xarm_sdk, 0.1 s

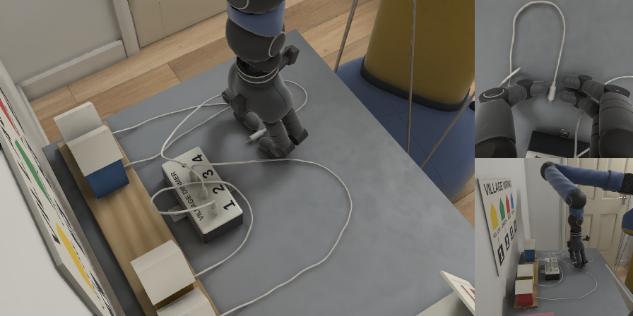R 618 -166 3, -8 3 -100, 30 95 0, 19, tips 0 -21 159, 15 20 160, -15 20 159. Camera 1107 56 813, -45 -25 -86, -47 88 -1
arm.set_servo_cartesian([618.0, -166.3, 2.6, 179.9, -5.0, 162.7])
arm.set_gripper_position(106)
arm.move_thumb(0.0, -21.5, 158.6)
arm.move_index(15.2, 20.4, 159.9)
arm.move_middle(-15.2, 19.7, 159.0)

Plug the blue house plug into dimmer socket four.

arm.set_servo_cartesian([617.8, -166.9, 0.5, 180.0, -5.2, 162.6])
arm.set_gripper_position(59)
arm.move_thumb(0.0, -16.5, 158.6)
arm.move_index(15.2, 15.4, 159.9)
arm.move_middle(-15.2, 15.7, 160.0)
